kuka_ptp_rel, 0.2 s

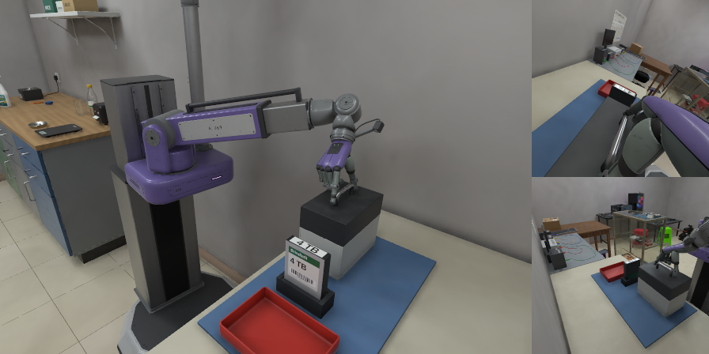R joints -30 101 108 -41 -100 111, 634 191 1045, 29 4 -96, 12 -99 0, 65, tips 15 -10 122, 16 103 119, 7 37 87, -9 31 79, -18 32 71. Torso joints 617. Camera 1049 -438 1431, -68 60 -42, 66 75 1

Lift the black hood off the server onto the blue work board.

PTP_REL {A1 -0.05, A2 0.00, A3 0.2, A4 0.02, A5 -0.02, A6 0.03}
GRIP(59.2)
SET_thumb({thumb_x 0.2, thumb_y 5.2, thumb_z -0.1})
SET_index({index_x -0.2, index_y -4.6, index_z 1.1})
